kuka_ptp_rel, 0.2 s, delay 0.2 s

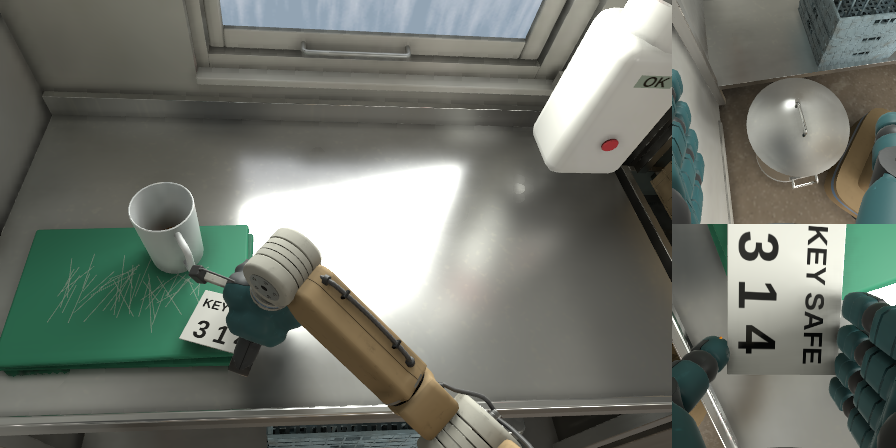R joints 39 23 81 26 -105 72, 643 -301 90, 22 5 -97, 45 -89 5, 93, tips 0 -61 180, 43 57 184, 14 57 184, -14 58 184, -43 57 184. L joints 1 44 90 90 -68 26, 483 331 -4, 36 -68 -64, -84 -54 9, 156, tips 0 97 180, 43 -93 183, 14 -93 183, -14 -93 183, -43 -93 183. Torso joints 577. Camera 372 -117 851, 34 -47 -81, -74 -67 8

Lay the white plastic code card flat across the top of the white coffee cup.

R: PTP_REL {A1 0.04, A2 0.07, A3 0.10, A4 0.09, A5 -0.13, A6 0.05}
R: GRIP(77.7)
